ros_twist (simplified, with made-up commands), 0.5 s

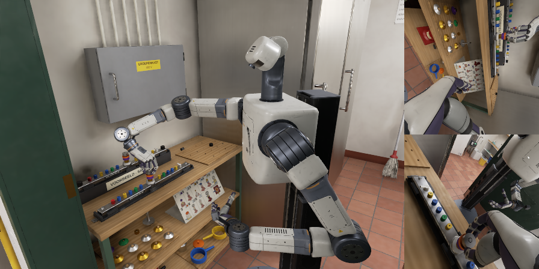R 551 -261 98, 0 -1 -100, -96 28 0, 23, tips 12 27 124, 24 65 125, 6 65 125, -10 40 64, -21 39 58. L 216 -45 53, -29 -92 26, -64 38 66, 96, tips 15 12 123, 21 -106 124, 4 -106 125, -13 -107 122, -28 -104 102. Base. Camera 330 808 662, -4 -94 -34, -100 6 -4

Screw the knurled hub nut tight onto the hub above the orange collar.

right_twist: {linear: {x: 0.000, y: -0.001, z: -0.001}, angular: {x: 0.00, y: -0.01, z: -0.36}}
right_gripper: {position: 0.007}
right_thumb: {thumb_x: 0.006, thumb_y: 0.002, thumb_z: 0.000}
right_index: {index_x: 0.001, index_y: -0.002, index_z: 0.002}
right_middle: {middle_x: 0.001, middle_y: -0.002, middle_z: 0.001}
right_ring: {ring_x: 0.000, ring_y: 0.002, ring_z: -0.010}
right_little: {little_x: -0.001, little_y: 0.002, little_z: -0.007}
left_twist: {linear: {x: 0.000, y: 0.000, z: 0.000}, angular: {x: 0.00, y: 0.00, z: 0.00}}
left_gripper: {position: 0.096}
left_thumb: {thumb_x: 0.000, thumb_y: 0.000, thumb_z: 0.000}
left_index: {index_x: 0.000, index_y: 0.000, index_z: 0.000}
left_middle: {middle_x: 0.000, middle_y: 0.000, middle_z: 0.000}
left_ring: {ring_x: 0.000, ring_y: 0.000, ring_z: 0.000}
left_little: {little_x: 0.000, little_y: 0.000, little_z: 0.000}
cmd_vel: {linear: {x: 0.000, y: 0.000}, angular: {z: 0.000}}
